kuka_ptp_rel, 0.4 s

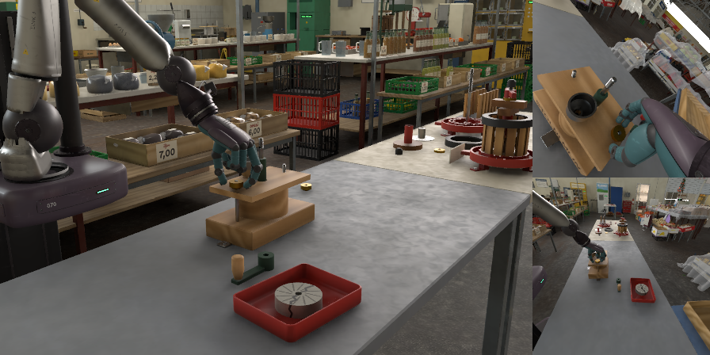R joints -52 10 -21 124 -11 10 20, 425 224 129, -1 0 -100, 93 38 0, 38, tips 15 20 124, 23 73 126, 7 73 125, -10 40 66, -22 39 60. Torso joints 598. Base. Camera 1155 -554 446, -62 74 -28, 77 64 -1

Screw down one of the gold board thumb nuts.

PTP_REL {A1 31.44, A2 0.71, A3 29.25, A4 -0.79, A5 25.07, A6 1.24, A7 -39.63}
GRIP(38.9)
